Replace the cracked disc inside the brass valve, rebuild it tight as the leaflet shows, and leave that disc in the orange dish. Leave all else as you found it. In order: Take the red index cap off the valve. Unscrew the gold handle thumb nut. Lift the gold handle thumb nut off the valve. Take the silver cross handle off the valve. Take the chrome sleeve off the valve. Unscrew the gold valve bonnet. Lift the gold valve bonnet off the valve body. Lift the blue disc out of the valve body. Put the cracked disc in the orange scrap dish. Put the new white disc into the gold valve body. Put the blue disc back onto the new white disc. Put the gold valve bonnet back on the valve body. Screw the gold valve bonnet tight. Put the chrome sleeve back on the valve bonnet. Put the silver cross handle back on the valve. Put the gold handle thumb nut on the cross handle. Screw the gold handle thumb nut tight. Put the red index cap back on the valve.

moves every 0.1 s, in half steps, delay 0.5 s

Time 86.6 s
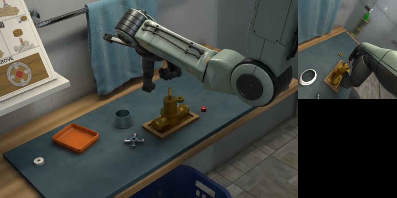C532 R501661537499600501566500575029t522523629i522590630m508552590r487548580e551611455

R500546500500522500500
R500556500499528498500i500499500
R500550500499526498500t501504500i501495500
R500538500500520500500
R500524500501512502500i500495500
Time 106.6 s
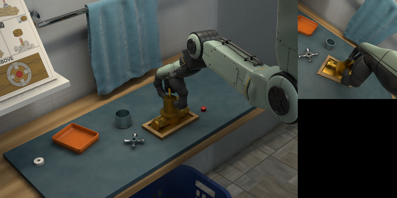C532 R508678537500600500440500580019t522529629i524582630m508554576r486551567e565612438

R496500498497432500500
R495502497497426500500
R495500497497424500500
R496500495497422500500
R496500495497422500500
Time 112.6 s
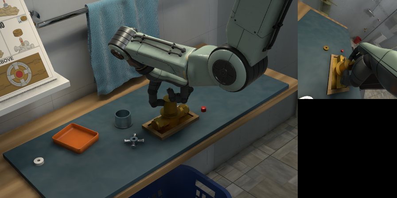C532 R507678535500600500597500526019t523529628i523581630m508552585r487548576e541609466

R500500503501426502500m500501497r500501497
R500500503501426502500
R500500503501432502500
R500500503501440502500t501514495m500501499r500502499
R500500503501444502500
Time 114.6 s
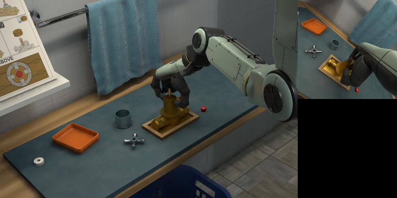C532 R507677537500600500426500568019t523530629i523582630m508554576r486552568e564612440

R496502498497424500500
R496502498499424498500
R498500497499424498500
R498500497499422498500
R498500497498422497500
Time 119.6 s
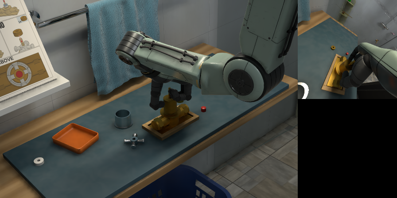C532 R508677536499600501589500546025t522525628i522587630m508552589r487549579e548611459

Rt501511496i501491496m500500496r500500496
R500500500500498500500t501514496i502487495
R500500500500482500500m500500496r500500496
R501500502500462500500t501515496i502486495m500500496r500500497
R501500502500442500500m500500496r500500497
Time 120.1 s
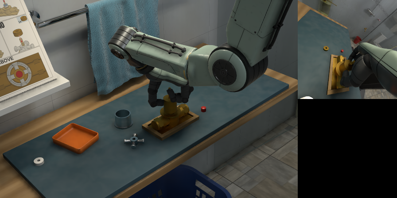C532 R507677536500600500597500524022t522526629i523582630m508552589r487549579e541609466

R501500502500430500500m500500496r500501497
R502500503500424500500m500500496r500501497
R502502503501422502500
R502500503503424500500m500501497r500501497
R501500502503428500500
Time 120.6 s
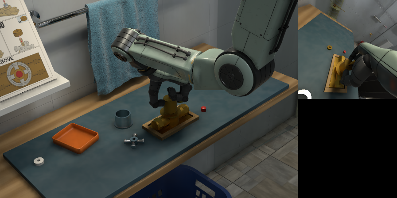C532 R507677536500600500593500538019t522529628i523581630m508552583r487549574e544610463

R500502503501434502500
R500502503501442502500t501514495m500501499r500501499
R500500503501446502500
R500500503500448500500
R500500503500452500500
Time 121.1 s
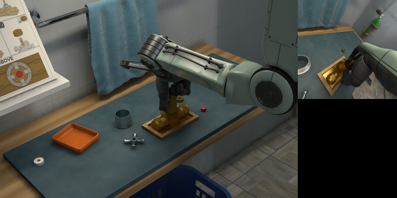C532 R508677536500600499539500592019t522530629i523582630m508553577r487550569e560612448

R498500501501456502500
R498500501501456502500
R498500501500456500500
R498502501500456500500
R498502501500456500500
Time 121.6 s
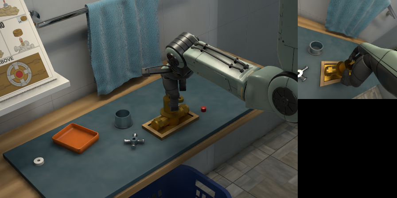C532 R508677537500600499485501599019t522530629i523581630m508554576r486551568e567612439

R498500501500454500500
R498502501500454500500
R498502501500454500500
R498502501500448500500
R497502500500444500500
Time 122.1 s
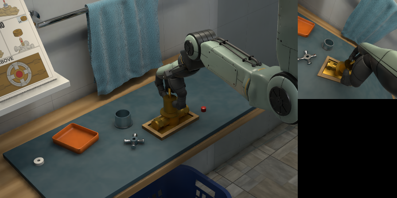C532 R508677537500600500446500584019t522530629i523582630m508554576r486551568e566611437

R497502500499440498500
R497502500499432498500
R497502500499424498500
R496502498499422498500
R496502498497422500500
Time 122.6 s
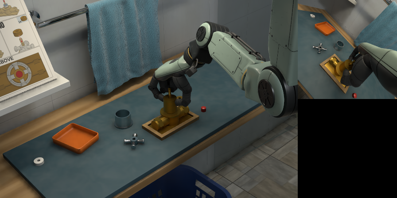C532 R507677537500600500413500550019t522530629i523582630m508554576r486551568e562612444

R498502497497422500500
R498500497499422498500
R498496497499422498500
R498492497498422497500
R498490497498422497500
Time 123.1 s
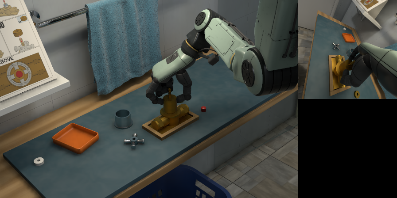C532 R506677537500600501401500484019t522530629i523581630m508554576r486551568e557611462

R499492496499430498500
R500494497499460498500
hold
hold
R502498499500500497500
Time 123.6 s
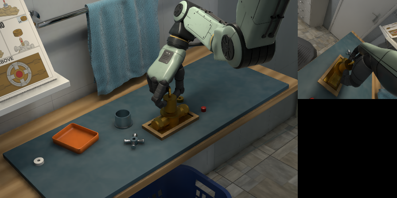C532 R506677537499600501433500426019t522530629i523581630m508554576r486551568e549605482

hold
hold
R500490500500510500500
R500478500500522500500
R500464500500534500500
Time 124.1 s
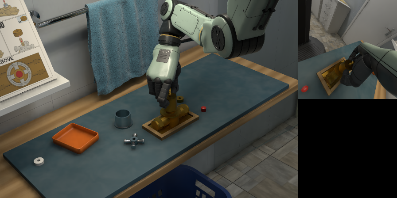C532 R506675537500600500461500408019t522530629i523581630m508554576r486551568e545602489

R501452502500542500500
R503448500500548500500
R501448502500550500500
R501450502500546500500
R501456502500542500500
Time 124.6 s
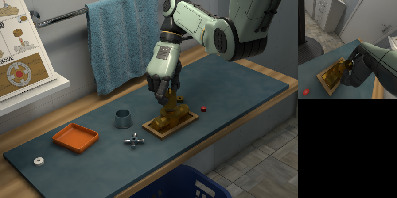C532 R506672537500600500450500413019t522530629i523581630m508554576r486551568e546603487

R501468502498530501500
R505480503498520501500
R514492514500524500500
R523502525500534500500
R531514536500544500500
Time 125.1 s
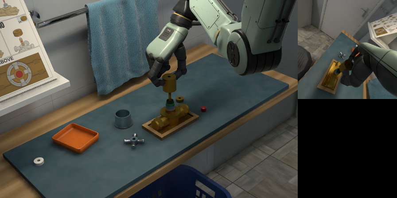C532 R506658537501600500418501443019t522530629i523581630m508554576r486551568e552607478

R538524541502550499500
R539528540502554499500
R539530540503554500500
R540534540503554500500
R540538540502554499500
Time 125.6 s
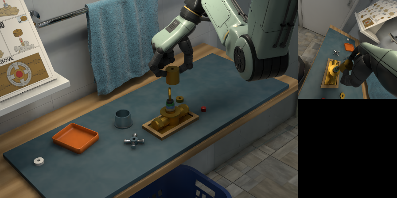C532 R509655540500600499406500466019t522530629i523581630m508554576r486551568e555609473

R538540541502552499500
R537544540502552499500
R535546538502550499500
R537548537503550498500
R535554534503546498500
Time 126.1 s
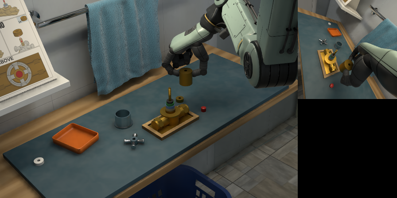C532 R521664553500600499402500521019t522530629i523581630m508554576r486551568e559610467

R528558529503538500500
R516552518503524500500
R508542507503512498500
R501528502
R500516500t501511496i502489496
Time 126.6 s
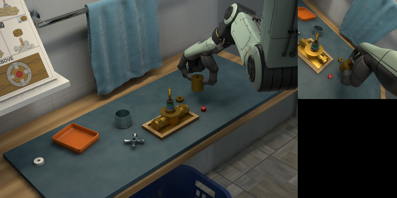C532 R531677564500600499424501565019t522530629i523581630m508554576r486551568e560611464

R500506500t500504499i501496499
R500502500t500499500i500500501
Ri500501500
Rt500499500
Rt500499500i500500499
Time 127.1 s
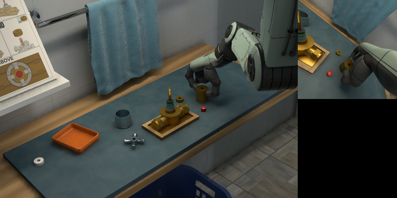C532 R534689567500600499435500576019t522530629i523581630m508554576r486551568e560611464

Rt500497499i499502499
Rt500493500i499507499m500499504r500499503
Rm500498508r500498507
Rt500498500m500498509r500497508
Ri500501500m500500507r500499507
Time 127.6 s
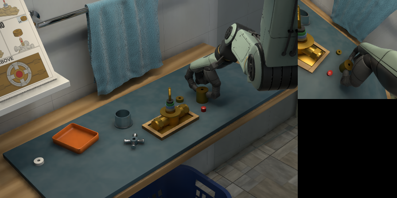C532 R534689568500600500435500576022t522528630i523584631m508554576r486551568e560611465

R500486500m500500505r500499505
R499466498498500501500t500501499i500499500m500500504
R494448492497500502500t500505499i500495500r500500502
R486434483495500507500t500505500
R470430465492500509500i500495500
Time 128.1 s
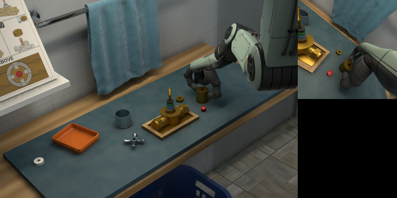C532 R534689568500600500435500576030t522522629i522590630m508552585r487549575e560611465

R456430451493500511500t500500501i500499500
R446438438492500512500t500501499i500498499m500500499r500500499
R442446434490500510500t500501500i500499500m500501500r500499500
R440454430490498510500r500499500
R436464429490498513500t500502500i500497500m500500499r500500499
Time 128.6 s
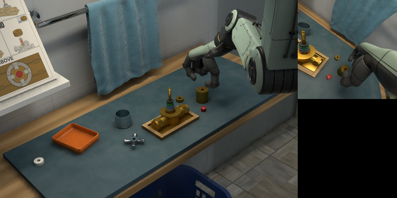C532 R532676565497600498435500576023t522526629i522586630m508552589r487548580e560611461

R442484436492500512500t500500499i500500501m500500501r500501500
R455506449493500508500t500501500i500501500m500500501
R472530468493500508500i500501500
R489550486495500509500
R498562497495500509500
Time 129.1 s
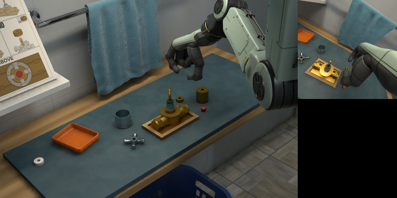C532 R518662549488599491435499576021t522528629i523584630m508553589r487548580e561612449

R500568500495500507500t500501500i500499500
R501560502497500505500t500504500i500496500
R500548500498500504500t500505500i500495500
R500532500i501495500
R502518499i501495500
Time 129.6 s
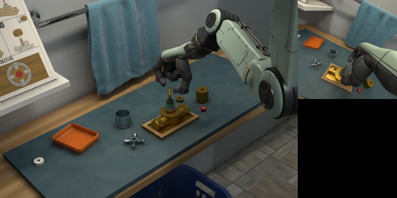C532 R507667537479597485435498576020t522529629i523583630m508553590r487549580e562612442

R502508499t500501500i501495500
Rt500498500i500499500
Rt501501499i500499499m500500497r500500498
Rt501503498i500497498m500499496r500500496
R500500500m500500496
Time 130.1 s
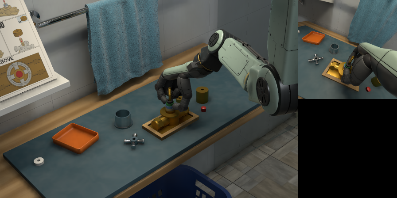C532 R507680537476595482435498576012t522534629i523578630m508553590r487549580e561612445

R500486500t500504499i501494499m500500496r500500497
R500468500m500500496r500500497
R500456500m500500496r500500497
R499450498m500500496r500501497
R499446498t500504498m500500496r500501497
R500446500
